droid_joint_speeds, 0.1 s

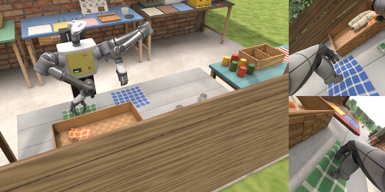R joints 111 33 -116 105 -79 85 -10, 484 -124 21, 0 0 -100, 4 -100 0, 49, tips 13 18 134, 25 83 136, 6 84 135, -11 84 131. L joints 118 87 -100 134 -101 66 -104, 464 230 183, 0 0 -100, -100 -1 0, 49, tips 13 -18 134, 25 -84 136, 7 -84 135, -11 -84 131. Torso joints 566. Base. Camera 1845 -213 1188, -71 33 -62, 42 91 0

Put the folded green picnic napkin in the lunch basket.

[-0.01, -0.02, 0.00, -0.01, -0.01, 0.00, 0.01, 0.52, 0.000, 0.000, 0.000, 0.000, 0.000, 0.000, 0.000, 0.000, 0.000, 0.000, 0.000, 0.000, 0.00, 0.00, 0.00, 0.00, 0.00, 0.00, 0.00, 0.52, 0.000, 0.000, 0.000, 0.000, 0.000, 0.000, 0.000, 0.000, 0.000, 0.000, 0.000, 0.000, 0.000, 0.000, 0.000, 0.00]
